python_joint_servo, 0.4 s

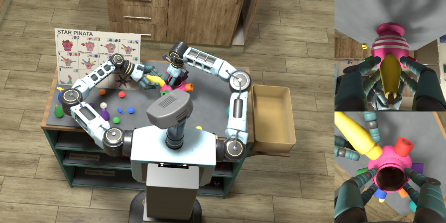R joints 112 11 -103 78 -68 86 -75, 489 5 1031, 1 1 -100, 75 -66 0, 53, tips 19 -34 130, 19 35 131, -19 35 131, -19 -34 131. L joints 85 54 -93 89 -30 61 8, 498 98 1007, -9 -88 -46, 100 -10 0, 38, tips 19 27 130, 19 -27 130, -19 -27 131, -19 28 131. Torso joints 676. Base. Camera -635 45 2566, 53 -1 -85, 5 -100 4
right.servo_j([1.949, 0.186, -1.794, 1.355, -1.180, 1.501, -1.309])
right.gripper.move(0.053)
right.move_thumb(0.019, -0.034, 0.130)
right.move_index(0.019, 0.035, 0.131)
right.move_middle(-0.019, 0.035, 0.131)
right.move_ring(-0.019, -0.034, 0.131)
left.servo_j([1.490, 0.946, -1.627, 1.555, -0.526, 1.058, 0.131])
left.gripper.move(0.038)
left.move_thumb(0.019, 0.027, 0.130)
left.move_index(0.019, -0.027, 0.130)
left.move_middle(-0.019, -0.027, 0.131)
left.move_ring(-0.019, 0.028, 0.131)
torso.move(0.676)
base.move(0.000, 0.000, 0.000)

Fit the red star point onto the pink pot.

right.servo_j([1.940, 0.187, -1.802, 1.360, -1.184, 1.496, -1.306])
right.gripper.move(0.039)
right.move_thumb(0.018, -0.022, 0.128)
right.move_index(0.021, 0.014, 0.127)
right.move_middle(-0.017, 0.014, 0.127)
right.move_ring(-0.017, -0.015, 0.128)
left.servo_j([1.527, 1.025, -1.592, 1.482, -0.504, 1.223, 0.112])
left.gripper.move(0.049)
left.move_thumb(0.019, 0.032, 0.131)
left.move_index(0.019, -0.033, 0.131)
left.move_middle(-0.019, -0.032, 0.132)
left.move_ring(-0.019, 0.033, 0.132)
